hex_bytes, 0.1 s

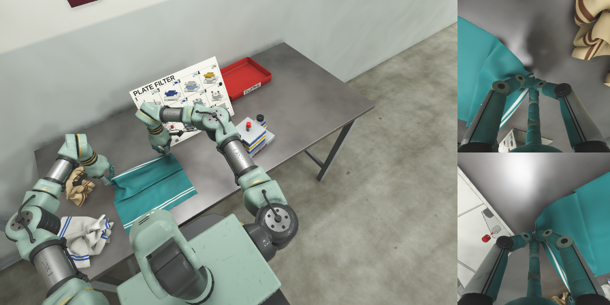R -324 857 612, 0 100 0, -45 0 -89, 1, tips 0 -6 147, 7 7 146, -8 6 146. L -547 858 474, 1 100 -1, -100 1 -5, 0, tips 0 5 146, 9 -2 143, -6 -3 145. Base. Camera 913, -4 82 57, 100 5 0

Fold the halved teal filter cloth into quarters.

7F07F4816800800800AFD8008008008008008008008008007F2805816800800800BA7800800800800800800800800800800800800
